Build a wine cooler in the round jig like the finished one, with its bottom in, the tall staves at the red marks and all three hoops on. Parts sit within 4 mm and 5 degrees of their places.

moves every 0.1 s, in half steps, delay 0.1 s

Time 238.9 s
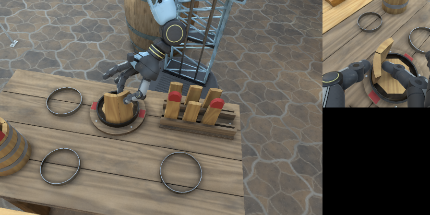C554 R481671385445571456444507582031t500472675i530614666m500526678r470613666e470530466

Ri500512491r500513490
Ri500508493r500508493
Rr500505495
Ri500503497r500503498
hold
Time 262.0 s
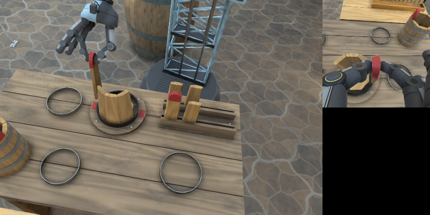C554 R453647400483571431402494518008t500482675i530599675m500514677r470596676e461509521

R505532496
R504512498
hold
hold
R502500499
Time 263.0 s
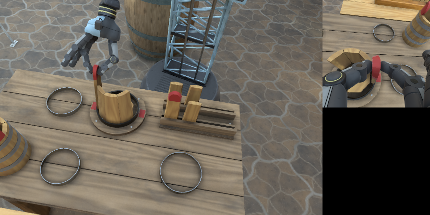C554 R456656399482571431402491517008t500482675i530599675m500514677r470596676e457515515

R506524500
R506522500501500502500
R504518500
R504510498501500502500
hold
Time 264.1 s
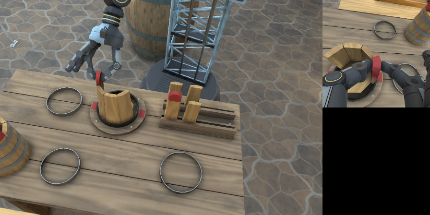C554 R457661399480571432402488516012t500482675i530599675m500516678r470595676e456518511

Rt500499499m500500499
Rt500499500
Rt500495500i500502499m500504500r500502499
Rt500489500i500513492m500511500r500515492
Rt500489500i500515491r500521487
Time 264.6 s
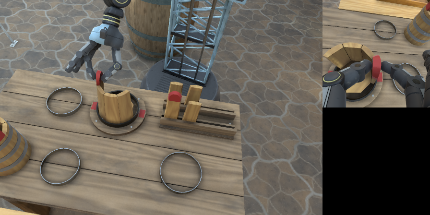C554 R457662399480571432402488516026t500474675i530606671m500523678r470605672e455518511

Rt500494501i500514490r500519487
Ri500511491r500514489
Ri500505495r500509493
Ri500507495r500505495
Rr500503498
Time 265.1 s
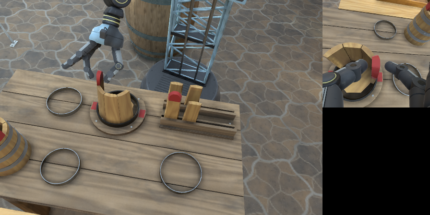C554 R457662399480571432402488516034t500470676i530615665m500528678r470623659e455518511

hold
Ri500506494
hold
R500490500
R500474500
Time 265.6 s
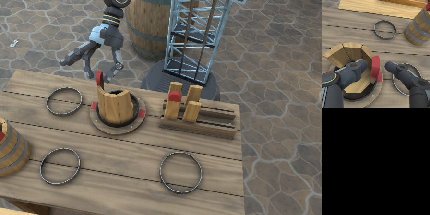C554 R457660398480571432402489516034t500470676i530624657m500528678r470624657e456518512

R509458501
R526448500500502500500
R549460499500512500500e544456480
R575484499500526500500e544470443
R590502498500536500500
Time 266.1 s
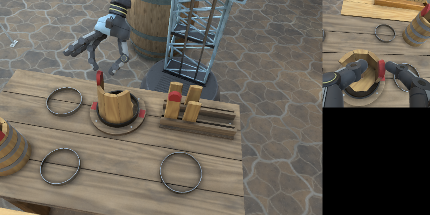C554 R467651399474571434404489526034t500470676i530624657m500528678r470624657e466507507

R587506497500540500500
R582508499500542500500
R577508499500542500500
R577508499502542499500
R579508498503544501500
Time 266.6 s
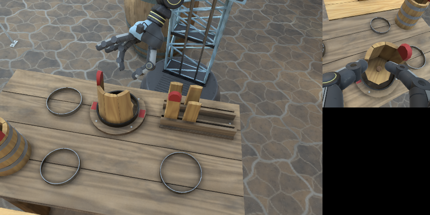C554 R489653399452571448421490560034t500470676i530624657m500528678r470624657e479507481

R579508498501544502500e552528399
R583508496500546500500e550536402
R587510497500550500500e555542402
R593508494502552499500e562546403
R599510494503556501500e566552402
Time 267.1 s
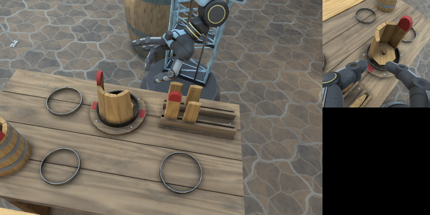C554 R514655399433571478459490591034t500470676i530624657m500528678r470624657e494516455

R606510495501560502500e570560402
R611512496500562500500e571566410
R613512497500562500500e571564419
R605512498502552499500e563558433
R592514497502536499500e555548449
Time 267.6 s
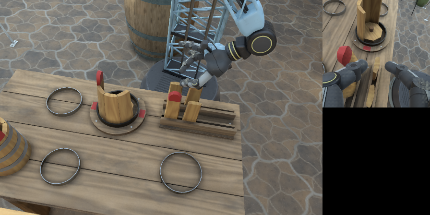C554 R540657400430570512507490599034t500470676i530624657m500528678r470624657e512531433

R564520498500518500500e539538464
R537522500500506500500
R515516500
hold
hold
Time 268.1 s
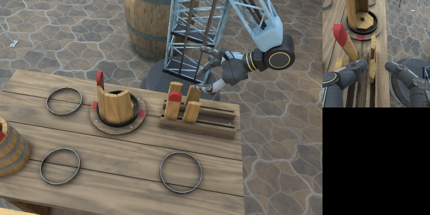C554 R550661400431570518515489598034t500470676i530624657m500528678r470624657e518538428

hold
R496514500
R495526498500498500500
R495536498
R499540498498498501500
R500538500
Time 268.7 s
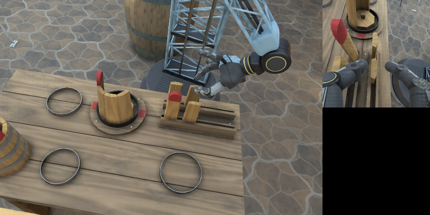C554 R549669399431570517514490598034t500470676i530624657m500528678r470624657e519542425

R500530500
R500516500
hold
hold
Rt500502500m500499501
Rt500505500m500496501
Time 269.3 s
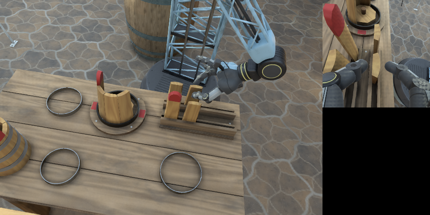C554 R549673399431570517514490599033t500471676i530624657m500528678r470624657e520545424

Rt500505500
Rt500505500m500494500
Rt500505500m500494500
Rt500505500m500494500
Rt500505500m500494500
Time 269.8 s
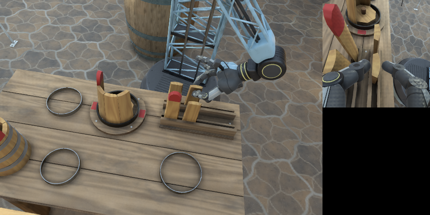C554 R549673399431570517514490599017t500479676i530624657m500519679r470624657e520545424

Rt500505500m500494499
Rt500505500m500494499
Rt500501500m500498499
Rt500507497i500498502m500487495r500497503
Rt500515493i500496504m500475488r500493506
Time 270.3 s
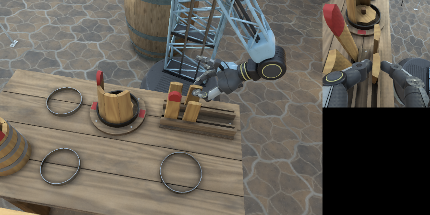C554 R549673399431570517514490599011t500481676i530624657m500516678r470624657e520545424

Rt500520491i500493506m500469484r500493506
Rt500519491i500492506r500492506
Rt500519491i500492506m500469484r500492506
Ri500492506r500492506
Ri500492505r500492505
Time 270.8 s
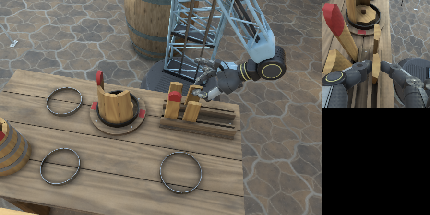C554 R549673399431570517514490599009t500483675i530613666m500515678r470612667e520545424

R498496501i500492505r500492505
R498482501i500492505r500493504
R500462500i500492505r500493504e488478513
R500442500i500492504
R496432506i500492504r500496502
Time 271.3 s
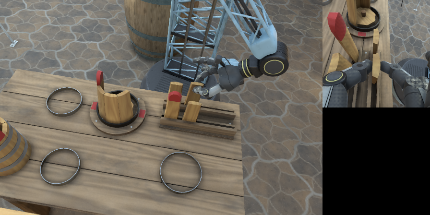C554 R549665399431570517514490599009t500483675i530601673m500515678r470601674e518540427

R475440530500496500500
R449456555500492500500i500496502r500497501
R426478578500484500500e445446555
R416496591500476500500r500497501e440452559
R411504593500472500500e443454562
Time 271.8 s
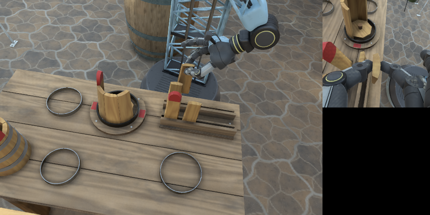C554 R534656415430571507501491600008t500483675i530595676m500515678r470597676e507525440

R406504588500472500500e445454566
R395504571498472501500e441458572
R385504551498470501500e436462580
R380504523500470500500e434466587
R374504498500472500500e437470589
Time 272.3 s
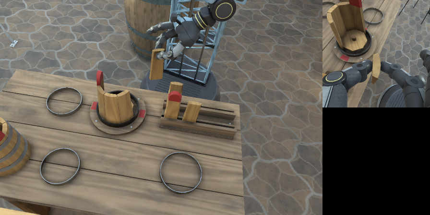C554 R504658431430570486473492596008t500483675i530594676m500515678r470596676e490513461

R374504478498472501500e441474589
R377502464498470501500e445480587
R379502459498468501500
R382502455498470501500
R399504453497478499500
